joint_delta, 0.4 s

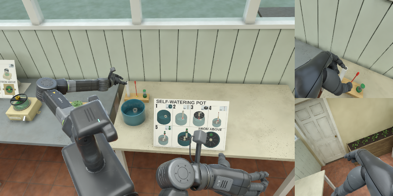R joints 30 129 27 128 -84 78 -48, 321 -310 595, 78 26 -56, 36 -93 7, 96, tips 15 -12 123, 21 106 124, 4 106 125, -13 107 122, -28 104 102. L joints 51 109 -72 111 28 -39 152, 391 638 233, 77 -6 -63, -6 -100 2, 29, tips 15 -16 124, 15 -77 125, 6 -43 75, -10 -40 66, -21 -39 59. Torso joints 365. Base. Camera -38 -465 1173, 35 64 -69, 85 -53 -6

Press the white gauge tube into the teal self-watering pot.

R501499499500500501500500 L497436441383430534556501t500500500i500500500m500500501r500500499l501500500 B500500500
